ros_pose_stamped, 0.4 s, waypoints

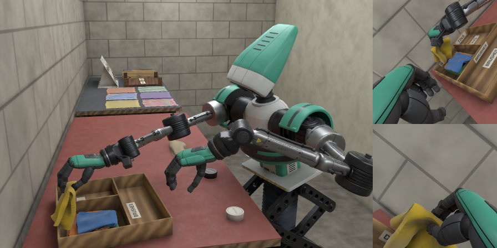R 833 -5 149, 57 -6 -82, 81 -10 58, 0, tips 15 39 123, 20 54 125, 4 54 125, -13 49 122, -27 51 109. L 576 243 205, 22 -15 -96, -76 59 -26, 30, tips 15 -25 125, 21 -69 126, 4 -69 126, -13 -70 122, -28 -72 109. Base. Camera 1017 1040 641, -47 -84 -28, -87 49 0
right_pose: {position: {x: 0.8331, y: -0.0054, z: 0.1487}, orientation: {x: 0.714, y: 0.632, z: 0.203, w: 0.223}}
right_gripper: {position: 0.0003}
right_thumb: {thumb_x: 0.0155, thumb_y: 0.0390, thumb_z: 0.1235}
right_index: {index_x: 0.0203, index_y: 0.0545, index_z: 0.1251}
right_middle: {middle_x: 0.0036, middle_y: 0.0542, middle_z: 0.1254}
right_ring: {ring_x: -0.0129, ring_y: 0.0489, ring_z: 0.1219}
right_little: {little_x: -0.0275, little_y: 0.0506, little_z: 0.1091}
left_pose: {position: {x: 0.5762, y: 0.2426, z: 0.2055}, orientation: {x: -0.435, y: 0.891, z: -0.116, w: 0.064}}
left_gripper: {position: 0.0296}
left_thumb: {thumb_x: 0.0148, thumb_y: -0.0246, thumb_z: 0.1245}
left_index: {index_x: 0.0210, index_y: -0.0691, index_z: 0.1258}
left_middle: {middle_x: 0.0038, middle_y: -0.0692, middle_z: 0.1255}
left_ring: {ring_x: -0.0126, ring_y: -0.0696, ring_z: 0.1218}
left_little: {little_x: -0.0276, little_y: -0.0719, little_z: 0.1091}
base: {forward: 0.0000, left: 0.0000, turn_left: 0.000}

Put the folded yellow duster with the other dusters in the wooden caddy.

right_pose: {position: {x: 0.8252, y: -0.0032, z: 0.1387}, orientation: {x: 0.714, y: 0.631, z: 0.203, w: 0.223}}
right_gripper: {position: 0.0000}
right_thumb: {thumb_x: 0.0173, thumb_y: 0.0597, thumb_z: 0.1146}
right_index: {index_x: 0.0200, index_y: 0.0433, index_z: 0.1209}
right_middle: {middle_x: 0.0043, middle_y: 0.0470, middle_z: 0.1221}
right_ring: {ring_x: -0.0126, ring_y: 0.0499, ring_z: 0.1211}
right_little: {little_x: -0.0274, little_y: 0.0506, little_z: 0.1091}
left_pose: {position: {x: 0.5775, y: 0.2430, z: 0.2048}, orientation: {x: -0.439, y: 0.889, z: -0.116, w: 0.064}}
left_gripper: {position: 0.0299}
left_thumb: {thumb_x: 0.0148, thumb_y: -0.0245, thumb_z: 0.1245}
left_index: {index_x: 0.0212, index_y: -0.0696, index_z: 0.1259}
left_middle: {middle_x: 0.0038, middle_y: -0.0693, middle_z: 0.1256}
left_ring: {ring_x: -0.0126, ring_y: -0.0694, ring_z: 0.1217}
left_little: {little_x: -0.0276, little_y: -0.0721, little_z: 0.1091}
base: {forward: -0.0002, left: -0.0004, turn_left: -0.001}
